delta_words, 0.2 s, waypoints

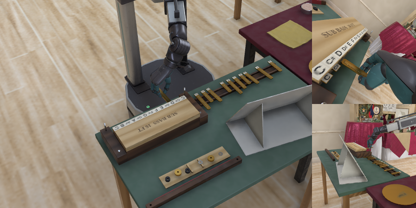R -58 1260 1317, 1 100 -2, -88 0 -48, 14, tips 15 34 122, 23 62 122, 6 63 122, -8 28 64, -17 31 56. Base. Camera 1334, -5 71 70, 100 7 0

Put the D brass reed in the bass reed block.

R right 2 near 5 tipnear 1 close 14t501512496i499494498m500493497r500500499l500500501 B500500500
